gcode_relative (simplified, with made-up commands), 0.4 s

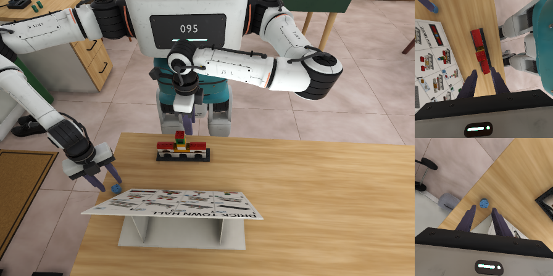R 428 -307 68, 13 8 -99, -49 87 0, 48. L 292 -14 208, 0 0 -100, -98 19 0, 41. Base. Camera 706 16 741, -56 4 -83, 6 100 1

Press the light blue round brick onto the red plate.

T2 G91 G1 X6.6 Y75.6 Z55.2 A-0.3 B0.0 C-18.1 S40.7
